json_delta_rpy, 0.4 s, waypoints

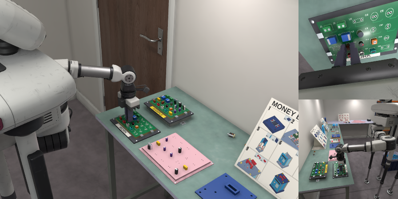R 707 172 31, 0 -1 -100, -15 -99 1, 11. Base. Camera -142 -839 953, 59 61 -53, 72 -69 1

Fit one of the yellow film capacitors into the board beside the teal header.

{"arm": {"position": {"x": -0.5, "y": -6.3, "z": 23.4}, "grip": 0.25}, "base": {"forward": -0.1, "left": -0.1, "turn_left": 0.0}}
